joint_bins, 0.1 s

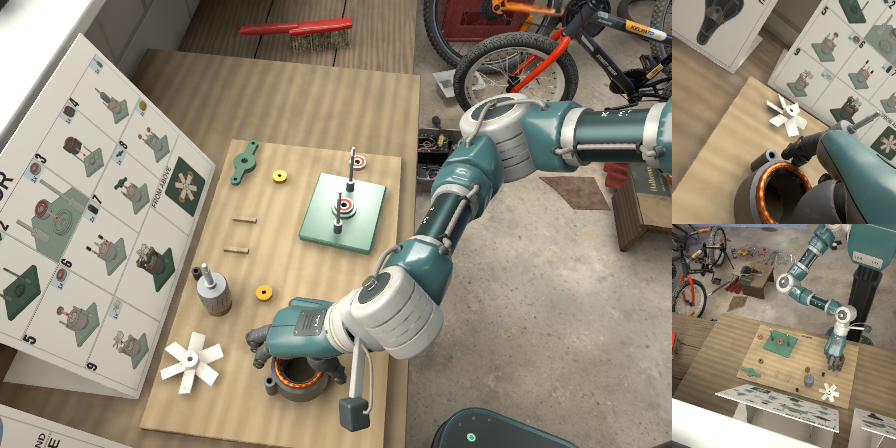R joints 52 20 -79 109 20 -88 75, 477 81 53, -1 1 -100, 99 12 -1, 94, tips 15 -8 124, 24 102 125, 7 101 125, -10 40 66, -22 39 60. Torso joints 765. Camera 365 280 721, 19 -53 -83, -93 -37 3

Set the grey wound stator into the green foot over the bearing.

128 128 128 128 128 128 128 234 128 133 128 128 124 128 128 124 128 128 128 128 128 128 128 128
